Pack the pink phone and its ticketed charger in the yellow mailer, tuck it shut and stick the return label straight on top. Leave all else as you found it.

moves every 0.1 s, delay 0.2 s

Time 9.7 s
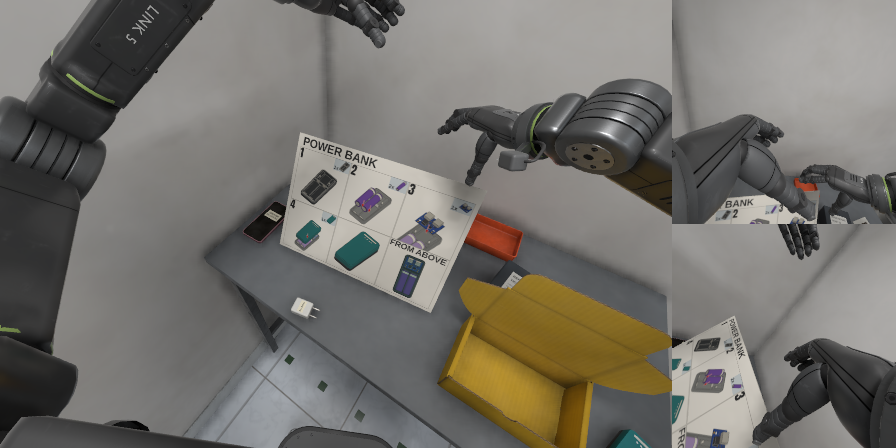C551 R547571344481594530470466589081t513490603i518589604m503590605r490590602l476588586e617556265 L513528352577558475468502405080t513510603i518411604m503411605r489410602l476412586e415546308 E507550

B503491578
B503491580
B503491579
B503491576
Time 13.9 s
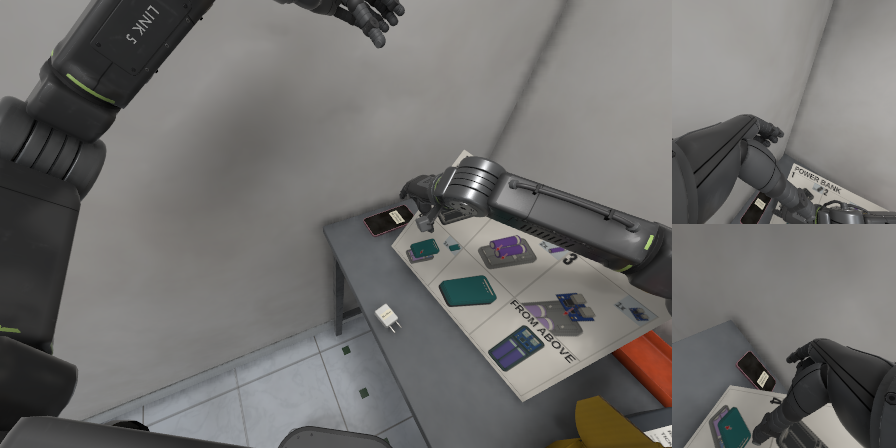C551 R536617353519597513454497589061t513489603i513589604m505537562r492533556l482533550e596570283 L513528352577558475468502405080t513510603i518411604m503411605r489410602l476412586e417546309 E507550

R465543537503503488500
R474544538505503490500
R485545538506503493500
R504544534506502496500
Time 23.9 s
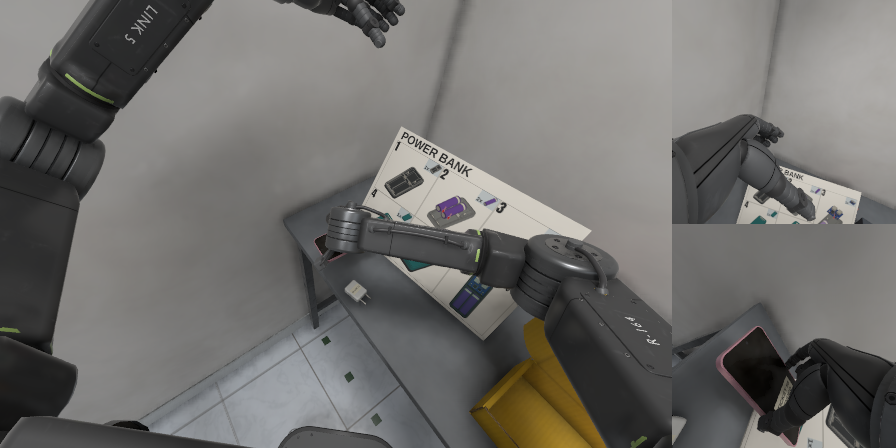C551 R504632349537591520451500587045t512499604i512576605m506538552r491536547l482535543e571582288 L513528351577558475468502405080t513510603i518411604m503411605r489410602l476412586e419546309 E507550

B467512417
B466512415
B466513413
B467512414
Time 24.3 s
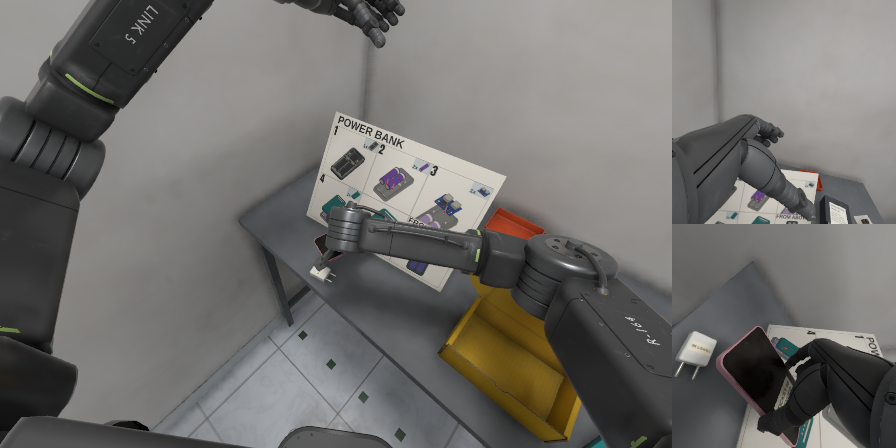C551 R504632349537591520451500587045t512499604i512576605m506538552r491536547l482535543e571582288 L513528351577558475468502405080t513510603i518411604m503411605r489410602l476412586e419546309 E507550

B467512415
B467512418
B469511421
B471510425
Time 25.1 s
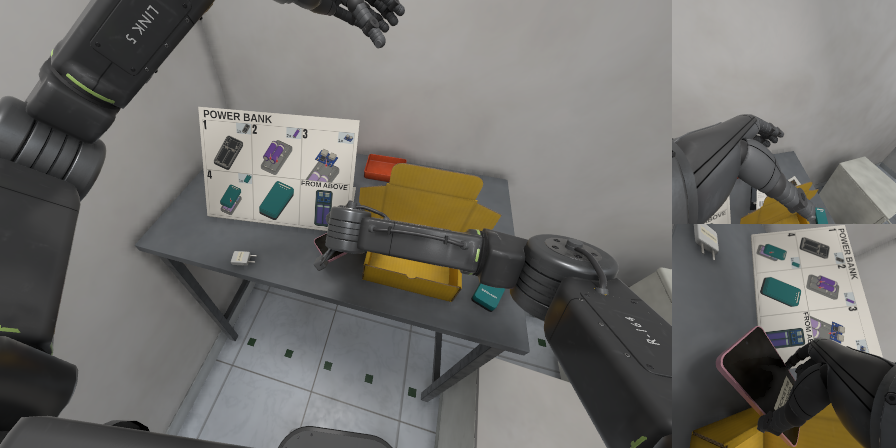C551 R504632349537591520451500587045t512499604i512576605m506538552r491536547l482535543e570582290 L513528352577558475468502405080t513510603i518411604m503411605r489410602l476412586e418546310 E507550

B484505459
B488504468
B491503478
B495501487
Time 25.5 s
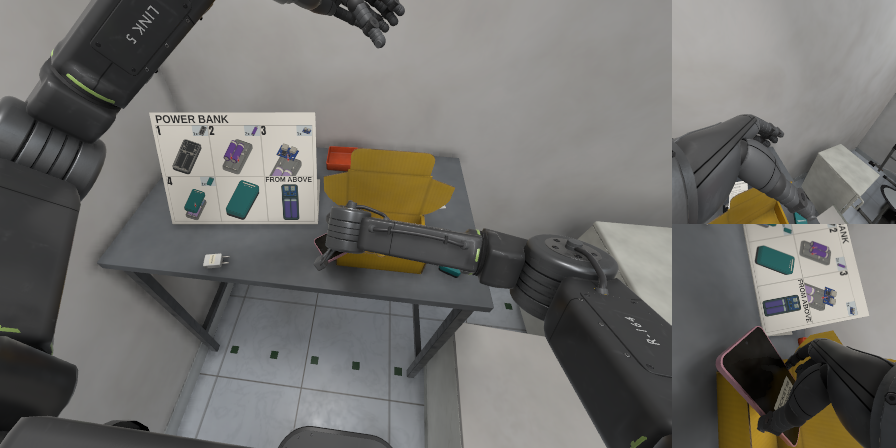C551 R504632349537591521451500587045t512499604i512576605m506538552r491536547l482535543e570582292 L513528352577558475468502405080t513510603i518411604m503411605r489410602l476412586e418546310 E507550

hold
hold
hold
hold
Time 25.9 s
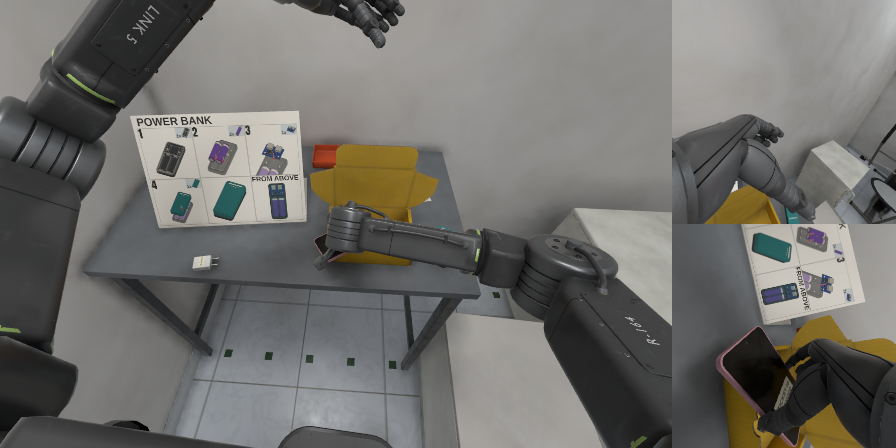C551 R504632349537591520451500587045t512499604i512576605m506538552r491536547l482535543e569582293 L513528352577558475468502405080t513510603i518411604m503411605r489410602l476412586e417546309 E507550

hold
R504499502500503500500
R509501508500506500500
R517504518500511500500
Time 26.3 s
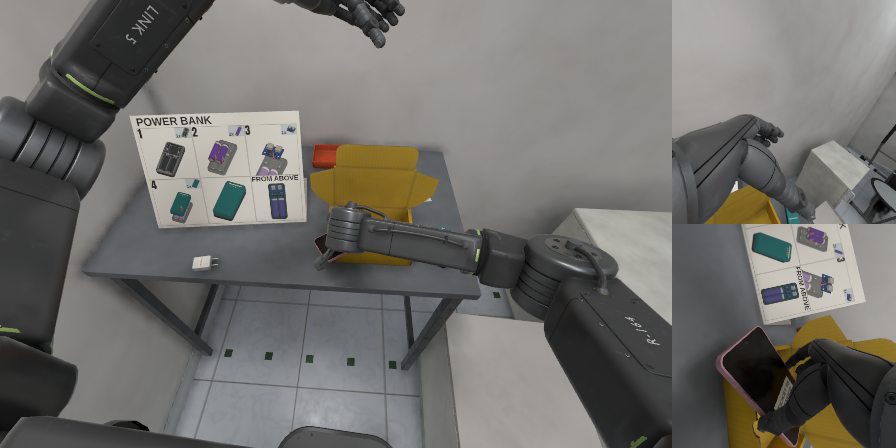C551 R504632349537591520451500587045t512499604i512576605m506538552r491536547l482535543e569582292 L513528351577558475468502405080t513510603i518411604m503411605r489410602l476412586e417546309 E507550

R524506526500516500500
R529507531501520500500
R531508532501521500500
R527512529501519500500t501519501i501482499
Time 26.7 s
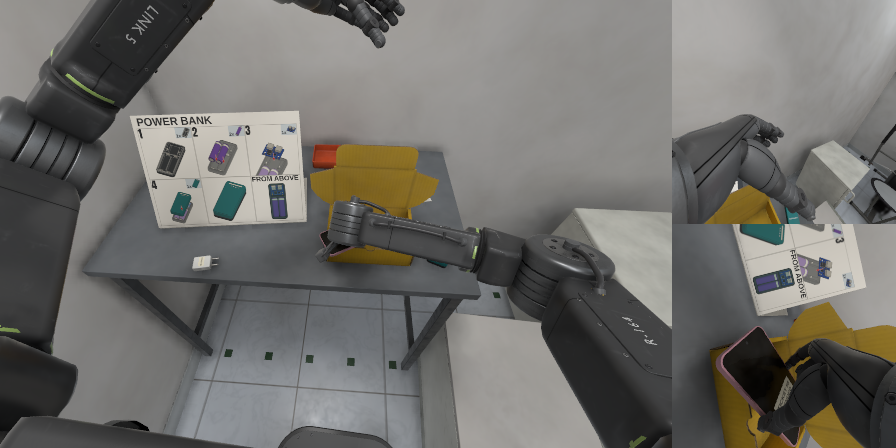C551 R509634355539591515463501593045t512499604i512576605m506538552r491536547l482535543e568582293 L513528351577558475468502405080t513510603i518411604m503411605r489410602l476412586e417546309 E507550

R522518523501515500500
R514527514501509500500
R508534507501505500500e484511497
R503539502e483513496
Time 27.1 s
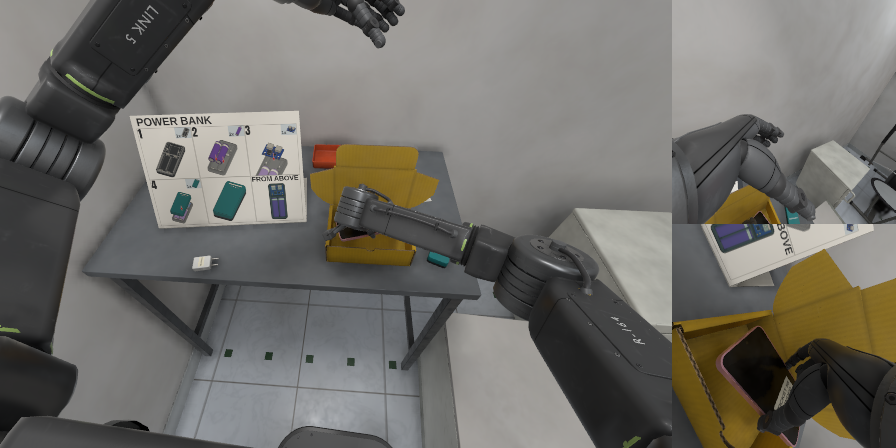C551 R518639364541591507483500599045t512499605i512576605m506538552r491536547l482535543e563584293 L513528351577558475468502405080t513510603i518411604m503411605r489410602l476412586e417546309 E507550

R501540499e482513495
R500535498
R500526498
R500517498
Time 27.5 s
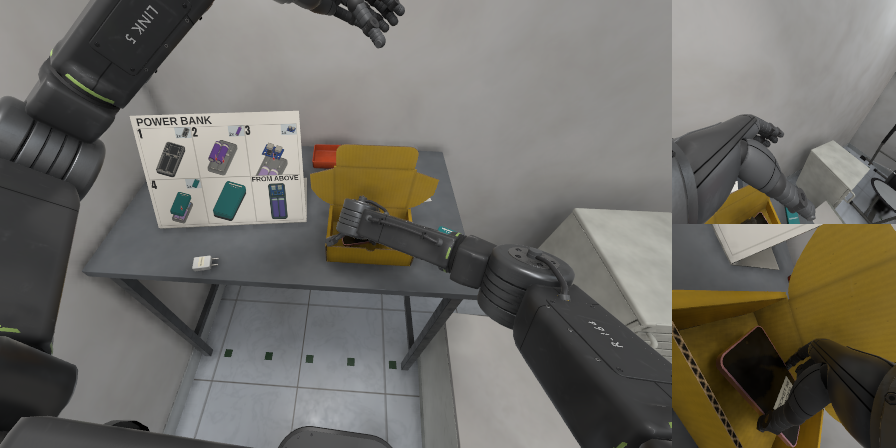C551 R519651366542591506486500599045t513499605i512576605m506538552r491536547l482535543e558588291 L513528351577558475468502405080t513510603i518411604m503411605r489410602l476412586e417546309 E507550

R500509499t500515501i501487500
R500504499t500505500i500495500
Rt500499500i500501500
Rt500499500i500501500
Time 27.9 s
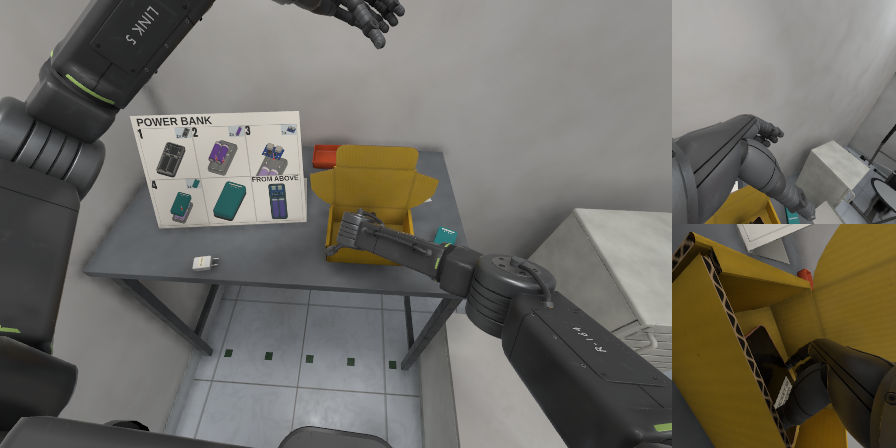C551 R519657366542591506486500599046t512498605i512576605m506538552r491536547l482535543e555590290 L513528351577558475468502405080t513510603i518411604m503411605r489410602l476412586e417546309 E507550

Rt500498500i500502500
Rt501498500
Rt501495499i501507500m500500502r500499501l500500501
Rt501493499i501510499m500499505r500498503l500500502
Rt502492498i502510498r500499505l500498504
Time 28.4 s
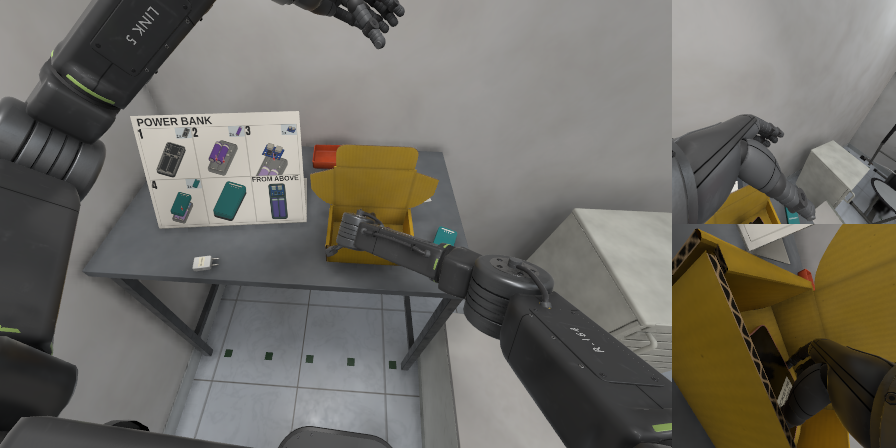C551 R519658366542591506486500599051t512495604i512580605m506538553r491535547l482535543e555590290 L513528352577558475468502405080t513510603i518411604m503411605r489410602l476412586e417547309 E507550

Ri501504499m500500505l500499502
Ri500500501m500500505r500500502l501498504
Rt500499500r500500502l501499503
Rt499502501m500499503
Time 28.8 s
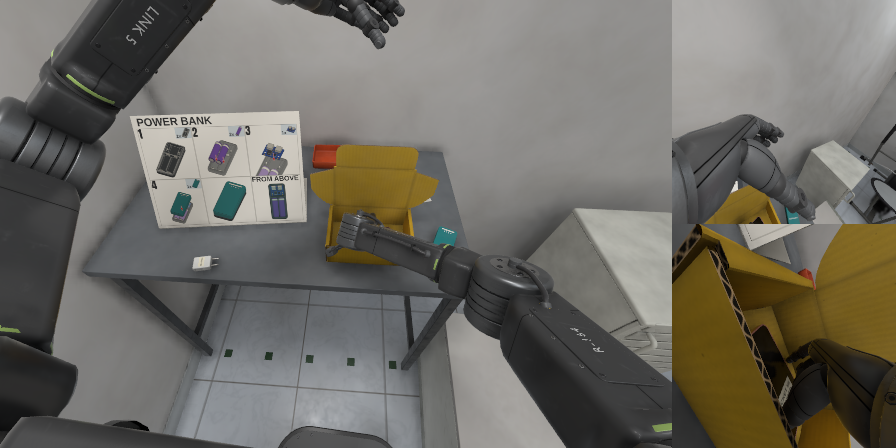C551 R519658366542591506486500599063t514488602i513589604m506537559r491534552l482534547e555590290 L513528351577558475468502405080t513510603i518411604m503411605r489410602l476412586e417546309 E507550

Ri500499500r500500502
Rt500504501r500500502l500500501
Rt500502500i500499500r500500502
Rt500506501i500496501r500500501
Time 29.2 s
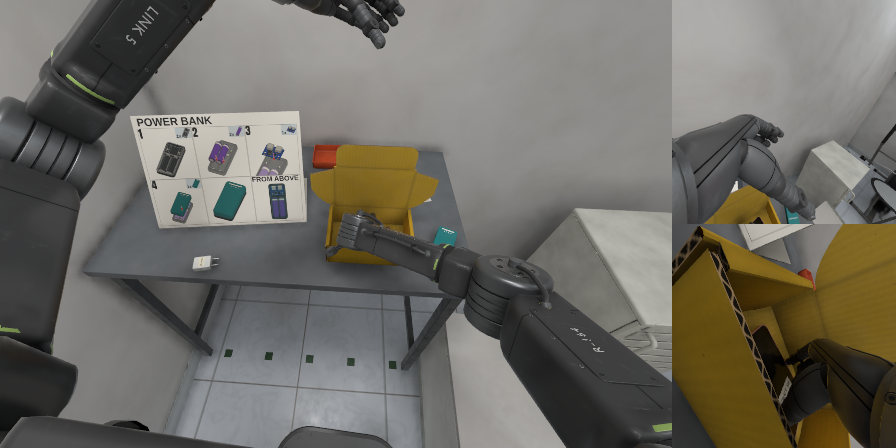C551 R519658366542591506486500599058t513489603i513585605m506536562r492534554l482533549e555590290 L513528351577558475468502405080t513510603i518411604m503411605r489410602l476412586e417546309 E507550

Rt500510503i500494502m500500497r500500498l501500498
Rt500507503i500497501
Rt500503501i500501500
Rm500500498r500501498l500501498
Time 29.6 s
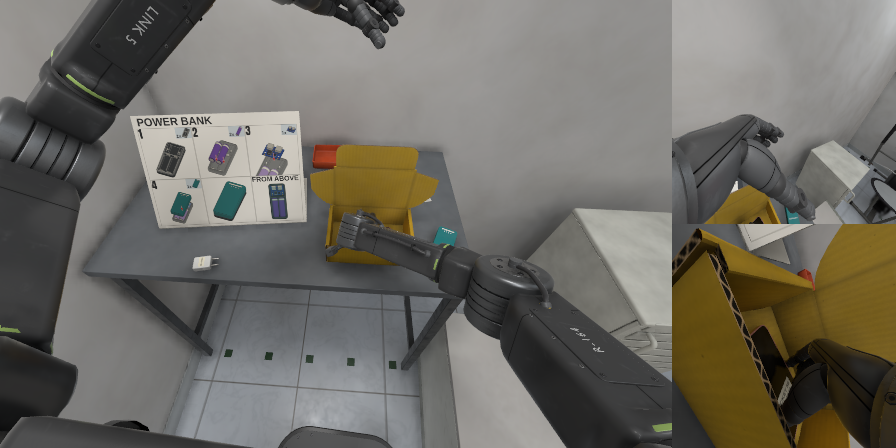C551 R519658366542591506486500599050t512496605i512581606m506536560r492534553l482533548e555590290 L513528351577558475468502405080t513510603i518411604m503411605r489410602l476412586e417546309 E507550

Rt500499500i500503500l500501499 L501500499499500500500
Rt501498500m500501500r500501500 L500502498495500497500
Rm500500501r500499501l500500501 L499505497488499493500e497506499
Ri501503499m500500502r500499502 L496508495478497488500e490510496
L493511494466495483500e486515494
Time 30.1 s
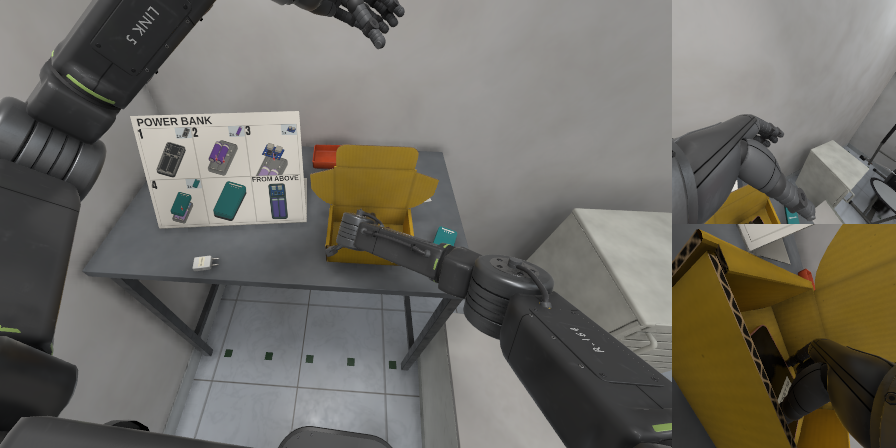C551 R519658366542591506486500599052t512495605i512582606m506537558r492535552l482534547e555590290 L513528351578556473468500405080t513510603i518411604m503411605r489410602l476412586e417547309 E507550

Rt500498499i500503499l500500501 L488513495454493477500e479518490
Rm500500501r500500501 L483515498441492472500e476523487
L476516503430489467500e471523483
L468518511419486464500e469527479
